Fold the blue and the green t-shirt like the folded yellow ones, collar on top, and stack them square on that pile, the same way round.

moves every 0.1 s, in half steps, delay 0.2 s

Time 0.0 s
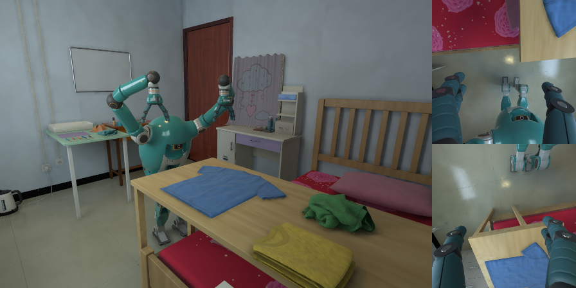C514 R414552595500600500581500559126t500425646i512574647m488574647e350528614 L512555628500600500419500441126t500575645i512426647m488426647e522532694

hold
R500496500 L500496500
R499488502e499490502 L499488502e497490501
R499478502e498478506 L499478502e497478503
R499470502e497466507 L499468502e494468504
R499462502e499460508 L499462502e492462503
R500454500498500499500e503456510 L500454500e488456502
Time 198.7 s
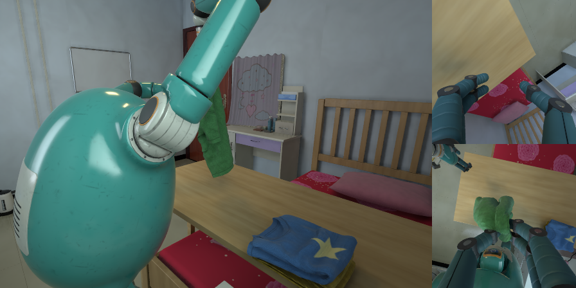C514 R495499472511597523586502449000t500491646i512505647m488504648e519455391 L491568564526593527496474596053t500536645i512466647m488466647e401510543

R473522482494502504500
R478524485494502504500
R479526487492500503500
R484526491492500503500
R489526495494500504500
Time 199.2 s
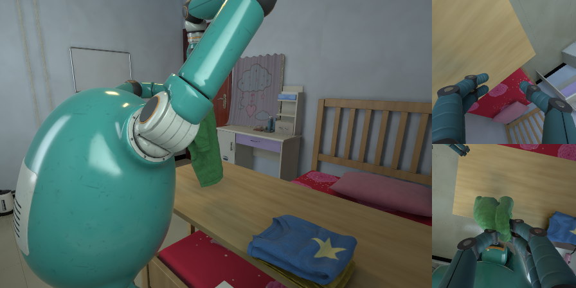C514 R487505466508598518586502448000t500491646i512505647m488504648e521457392 L492568565526593527496474596053t500536645i512466647m488466647e401510543

R496528500495502502500
R502528505
R509530515498500499500
R519532523
R525532530
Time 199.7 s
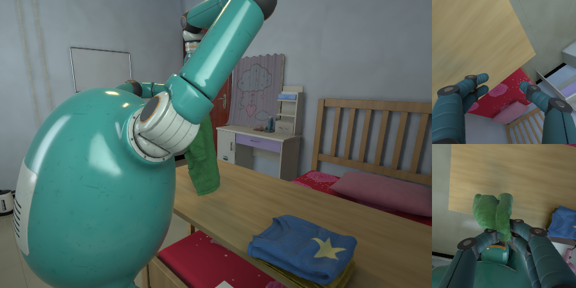C514 R485512465507599513585501448000t500491646i512505647m488504648e521458395 L492568565526593527496474596053t500536645i512466647m488466647e401510543

R529532534499500497500
R531532534
R530534532e506514522
R529534529501502498500
R528536527
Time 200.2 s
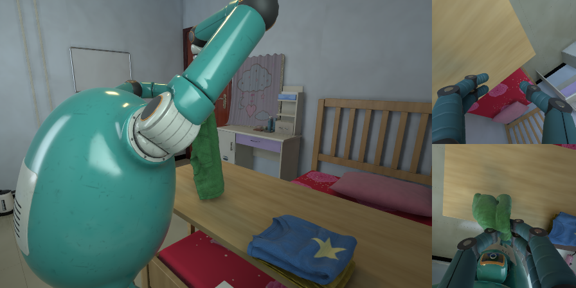C514 R492522473508599511585499448000t500491646i512505647m488504648e524462402 L492568565526593527496474596053t500536645i512466647m488466647e401510543

R528536527500502500500
R528538527500504500500e501510518
R527538528e500508517
R527536528503502499500
R530538527502502501500
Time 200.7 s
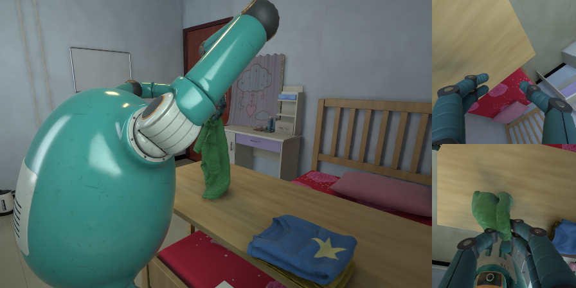C514 R500532481508599510584499446000t500491646i512505647m488504648e525466407 L492568565526593527496474596053t500536645i512466647m488466647e401510543

R530542527500504500500
R529540529
R529538529501504498500
R527540528
R527538528500502500500
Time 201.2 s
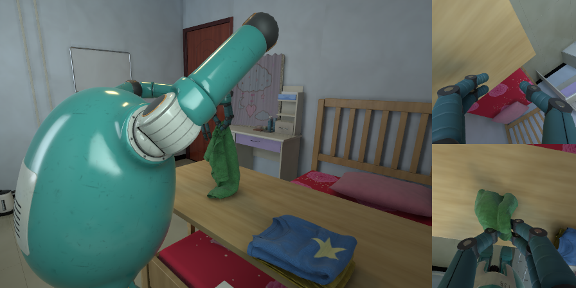C514 R507542488509599511583499444000t500491646i512505647m488504648e527472414 L492568564526593527496474596053t500536645i512466647m488466647e401510542

R530540527500504500500
R530540527e502522520
R527540528502502501500
R527540528500504500500
R527538528501504498500
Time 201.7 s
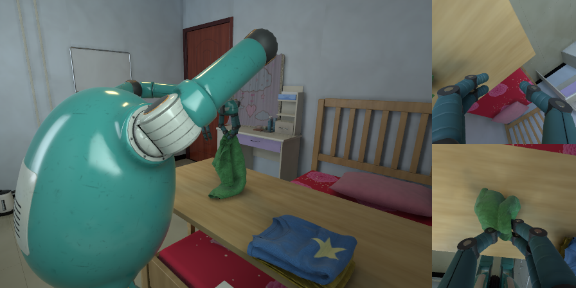C514 R515554497509599510581499441000t500491646i512505647m488504648e529480421 L492568565526593527496474596053t500536645i512466647m488466647e401510542

R526540526
R526540526500502500500
R528538527500504500500
R526538526
R524538525503504499500
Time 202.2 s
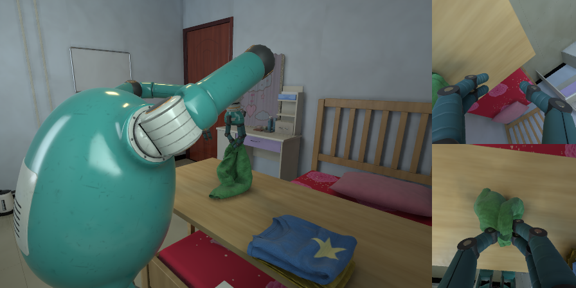C514 R523565505509599510579499439000t500491646i512505647m488504648e530489428 L492568565526593527496474596053t500536645i512466647m488466647e401510543

R524538525
R524538525500502500500
R524536525500504500500
R522536524
R523534522501502498500
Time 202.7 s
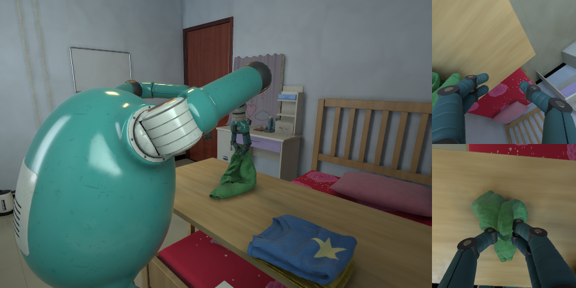C514 R530575512510599510577499437000t500491646i512505647m488504648e529499434 L492568564526593527496474596053t500536645i512466647m488466647e401510543

R523534522503504499500
R521534522503504497500
R520534519503504497500
R520532519503504497500
R520530519503504497500
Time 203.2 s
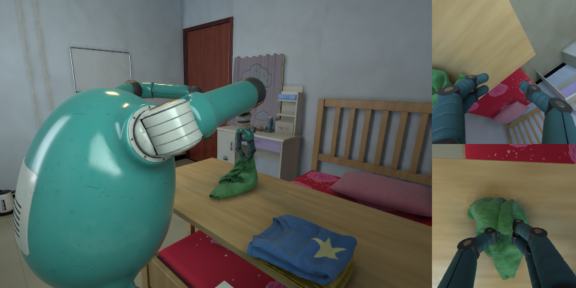C514 R536585518511599510575499434000t500491646i512505647m488504648e527510440 L492568565526593527496474596053t500536645i512466647m488466647e401510543

R518530518503504497500
R517528518
R517528518503502499500
R517528516503504499500
R515526515503504497500
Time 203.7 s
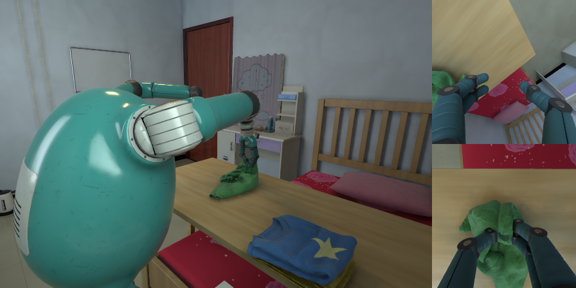C514 R541594523513598512573499431000t500491646i512505647m488504648e523520444 L492568565526593527496474596053t500536645i512466647m488466647e401510543

R515526517503502497500
R515524517503502499500
R511522509e442554526
R506512502501502498500e464530513
hold
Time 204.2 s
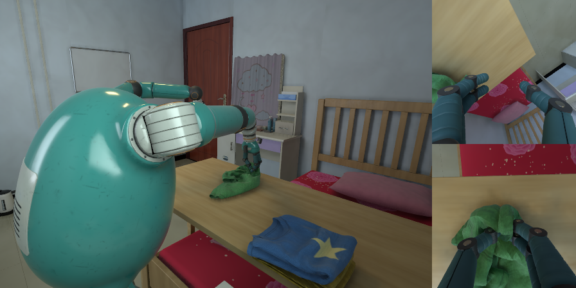C514 R545600527514598514571500430000t500491646i512505647m488504648e514532449 L492568564526593527496474596053t500536645i512466647m488466647e401510543

hold
R500502500
hold
hold
hold
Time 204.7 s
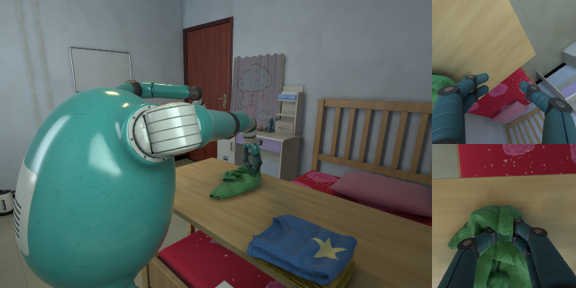C514 R546602528515598515570500429000t500491646i512505647m488504648e509536451 L492568564526593527496474596053t500536645i512466647m488466647e401510543

R502498501t500509495i500496497m500493496
R503498503501500498500t500496498i500508499m500506498e508494497
R502498505t500484499i500519500m500520499e513490495
R501498503503500499500t500480500i500522501m500521500e518486492
R501498503503500497500t500482501i500518501m500521501e519484490
R502494501t500491500m500511500e518484492
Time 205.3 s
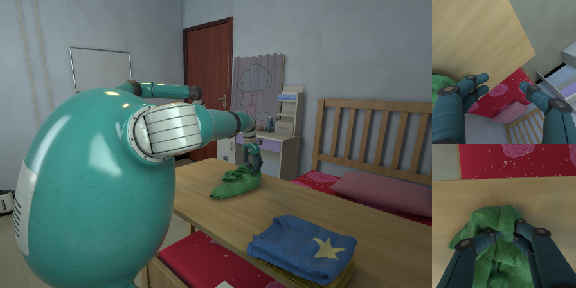C514 R547602529516598515570500429005t500488645i512511646m488508646e511535451 L492568565526593527496474596053t500536645i512466647m488466647e401510543

Ri500504500
R501498503503500499500i500501500
R501496503503500497500
hold
R500498500501500498500
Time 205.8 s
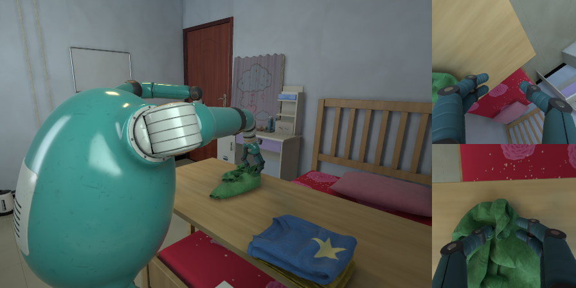C514 R547601529517597517570500429040t500471645i512528647m488528647e515532449 L492568565526593527496474596053t500536645i512466647m488466647e401510543

R501498503503500499500
R502498501503500499500
R500498500501500498500
R502498501501500498500
hold
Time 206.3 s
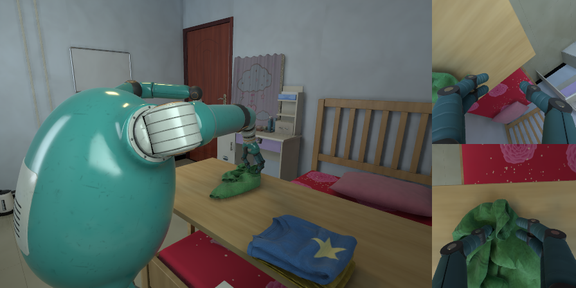C514 R547601530519596519570500429040t500471645i512528647m488528647e518529448 L492568565526593527496474596053t500536645i512466647m488466647e401510543

hold
hold
R497484497501498498500t500502500i500498500m500498500
R494466493502496496500t500508498i500494498m500494498
R493458491502494494500t500502499i500498499m500497499
R492460488502494496500t500508498i500493498m500493498
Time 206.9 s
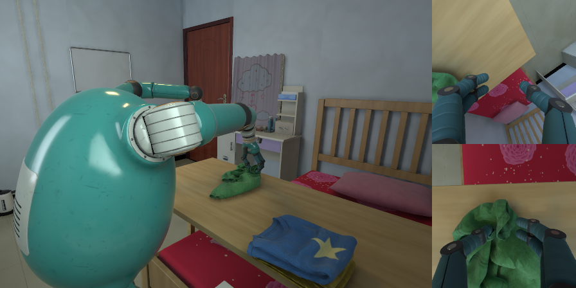C514 R547599529520596519571499429040t500471645i512528647m488528647e519527447 L492568565526593526496474596053t500536645i512466647m488466647e401510543

R494460489502494496500t500498501i500501501m500501501
R494464489502492496500i500501501
R495472487500488496500
R495478487499484497500
R495482487496480498500
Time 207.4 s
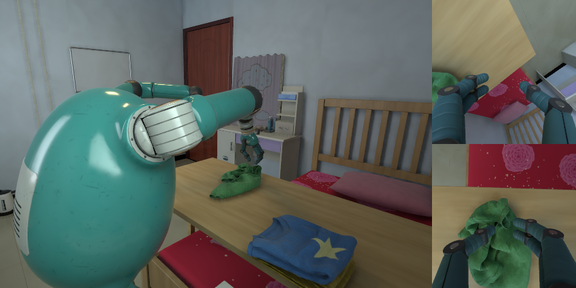C514 R545588527524594523575497434031t500476645i512524646m488524646e526514441 L492568565526593527496474596053t500536645i512466647m488466647e401510543

R497482486494478498500e507476488
R498484484493476497500e507476488
R497484481493476497500e513482484
R498486478493474497500e516486483
R502482479493474497500
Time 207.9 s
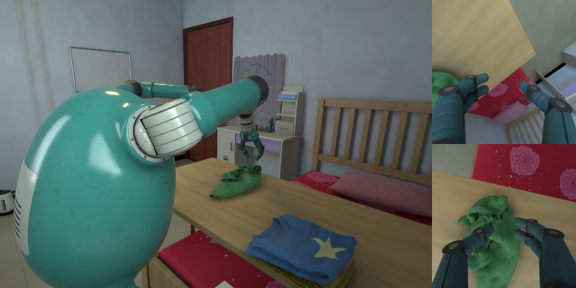C514 R544583523522595524586493449034t500474645i512525646m488525647e529507437 L492567565526593527496474596053t500536645i512466647m488466647e401510543

R501486477491474496500
R500490474490472498500
R502484475493472497500
R504486474493472497500
R502488473491470496500
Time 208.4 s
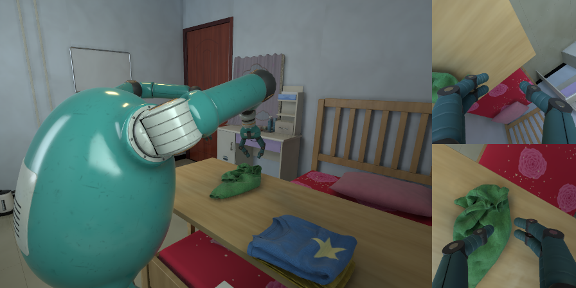C514 R544579517520596522595487470034t500474645i512525646m488525647e533503432 L492568564526593526496474596053t500536645i512466647m488466647e401510543

R502490473490470498500
R504490474491470496500
R505492472491470496500
R503492471491470496500
R505494472491470496500e510488480
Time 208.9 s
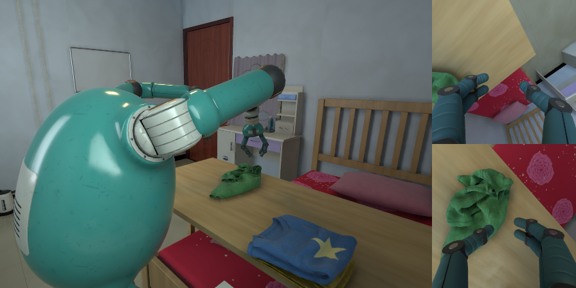C514 R545576509517597519598482502034t500474645i512525646m488525647e538500425 L492568565526593527496474596053t500536645i512466647m488466647e401510543

R507496473490468498500e509490482
R504498474490468498500
R504496476493468497500
R504500476493468497500
R504502476492468499500
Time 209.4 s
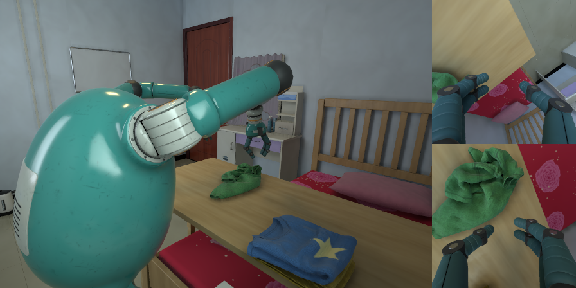C514 R546574502515598516594481530034t500474645i512525646m488525647e541498420 L492568565526593526496474596053t500536645i512466647m488466647e401510543

R503500477494468500500
R503500477496468498500
R504500476494468498500
R504500476494468500500
R503500477494468500500e508498481
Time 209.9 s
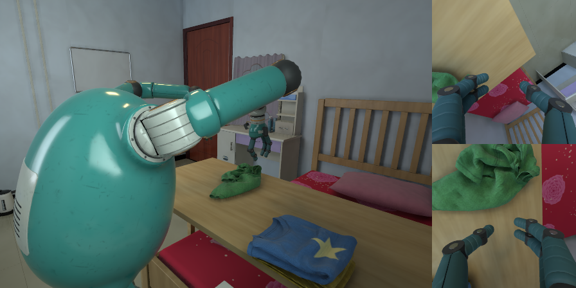C514 R547574495512598515577481560034t500474645i512525646m488525647e545498414 L492568565526593527496474596053t500536645i512466647m488466647e401510543

R505500478496470500500e506494481
R504498480496470498500e507498483
R504502480494470500500
R502502479494470500500
R504498480496470498500
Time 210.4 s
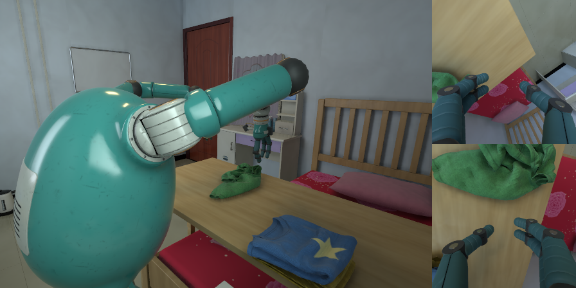C514 R548574488510599513556484581034t500474645i512525646m488525647e547498408 L492567565526593527496474596053t500536645i512466647m488466647e401510543

R504500480496472498500
R503502482494472500500
R505500483494472500500
R504500484496474498500
R502500484496474498500
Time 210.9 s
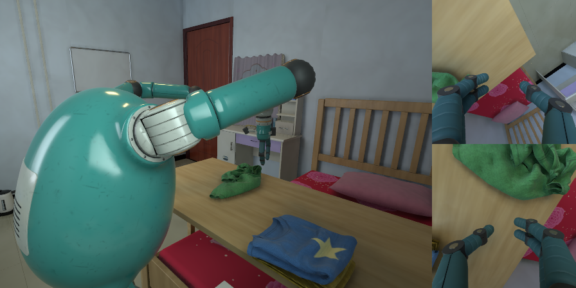C514 R549574483507599511533487593034t500474645i512525646m488525647e550499404 L492568564526593527496474596053t500536645i512466647m488466647e401510543

R502500484496476500500
R504500484496476500500e502496490
R503500486496476498500
R503498486496478498500
R503498486496478498500
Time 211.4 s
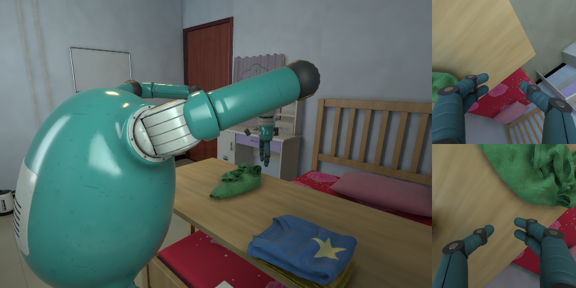C514 R550574478506600508506491599034t500474645i512525646m488525647e551500401 L492568565526593527496474596053t500536645i512466647m488466647e401510543

R503500486496480500500
R503502488496480500500
R504502491498480499500
R502500490498482499500
R502498490498484499500
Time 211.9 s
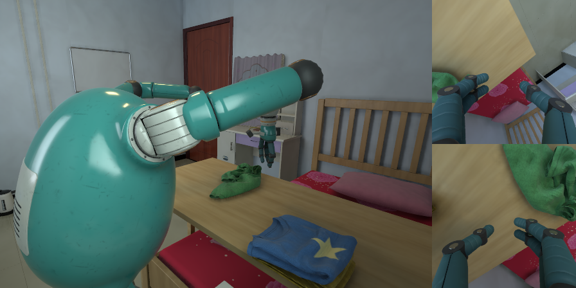C514 R551574475505600506486495599034t500474645i512525646m488525647e552500398 L492568565526593527496474596053t500536645i512466647m488466647e401510543

R502500494
hold
hold
hold
R485500509497496501500 L504502491496500500500t500495500i500505500m500505500
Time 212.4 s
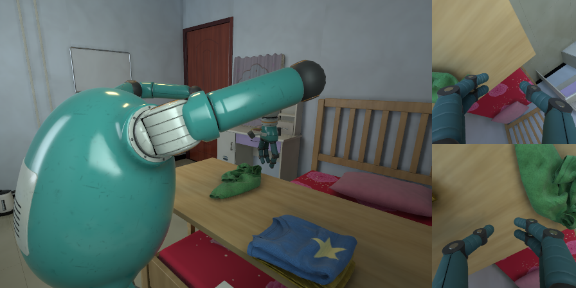C514 R552574473505600505475496597034t500474645i512525646m488525647e552501397 L492568565526593527496474596053t500536645i512466647m488466647e401510543

R473502519497492501500 L509506482490498503500
R467502523497490501500e491496529 L510510480490498504500t500495500i500505500m500505500
R464504524497488501500e489498532 L511510479488498504500t500495500i500505500m500505500
R462504525497488503500e489500532 L512508477488498504500t500495500i500505500m500505500
R461504527497488503500 L514510476485498505500t500497499i500502499m500503499
